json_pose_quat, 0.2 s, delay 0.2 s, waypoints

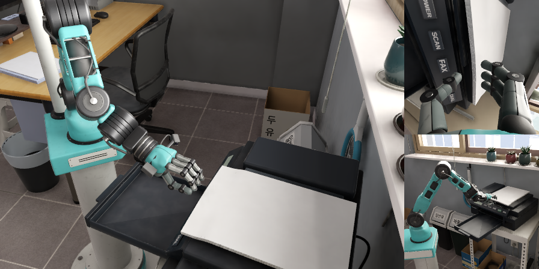R 198 -571 210, 56 -65 -51, 34 -38 86, 30, tips 0 -23 122, 19 21 123, 0 21 123, -19 21 123. Camera -21 -1130 795, 33 74 -59, 92 -40 0
{"arm": {"position": [0.198, -0.571, 0.210], "rotation": [0.466, 0.812, 0.307, 0.169], "gripper": 0.030, "thumb": [0.000, -0.023, 0.122], "index": [0.019, 0.021, 0.123], "middle": [0.000, 0.021, 0.123], "ring": [-0.019, 0.021, 0.123]}}

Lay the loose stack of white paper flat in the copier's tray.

{"arm": {"position": [0.212, -0.589, 0.204], "gripper": 0.022, "thumb": [0.000, -0.020, 0.122], "index": [0.019, 0.018, 0.123], "middle": [0.000, 0.018, 0.123], "ring": [-0.019, 0.018, 0.123]}}
